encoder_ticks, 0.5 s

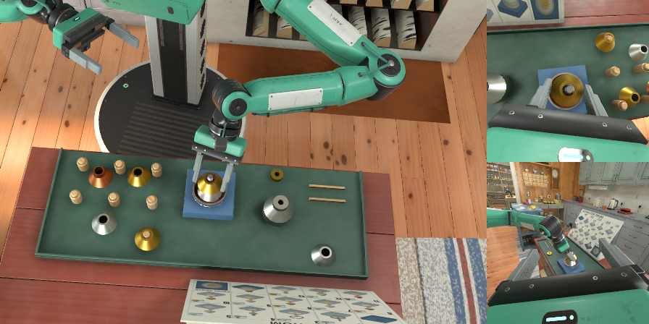R joints 78 45 -75 144 26 -32 -132, 408 39 317, 35 93 -7, 91 -32 25, 110. L joints 54 65 -58 131 -130 78 56, 539 281 100, 56 -7 -83, -11 -99 0, 57. Torso joints 564. Base. Camera 1094 404 1233, -48 -5 -88, -22 97 7
2931,2560,1193,3685,2340,1687,542,110,2664,2790,1384,3542,568,2934,2683,57,564,0,0,2048

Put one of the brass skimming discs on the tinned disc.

2931,2560,1193,3685,2340,1687,542,110,2626,2791,1370,3532,527,2897,2691,48,564,0,0,2048
